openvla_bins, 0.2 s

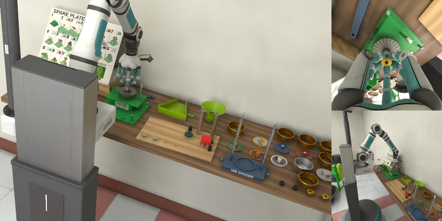R -181 -140 2011, -13 84 53, -58 36 -73, 21, tips 0 -19 146, 18 -5 146, 10 15 146, -11 15 146, -18 -6 147. Base. Camera 1119, 13 -84 -53

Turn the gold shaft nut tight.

128 128 128 127 132 131 8 128 132 126 124 129 125 126 124 125 130 125 125 132 130 124 128 128 128
